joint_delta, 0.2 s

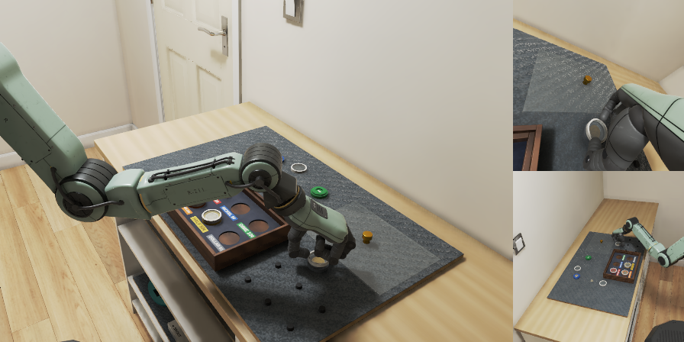R joints 49 25 84 2 -73 -4, 539 -480 32, 0 0 -100, 71 -71 0, 23, tips 23 27 129, 23 84 131, 8 54 78, -14 51 69. Torso joints 620. Base. Camera -34 -903 674, 58 62 -52, 74 -67 1

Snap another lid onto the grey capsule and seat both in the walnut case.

R500498491500511499485t501513496i502487495m500500499r500500499 B500500500
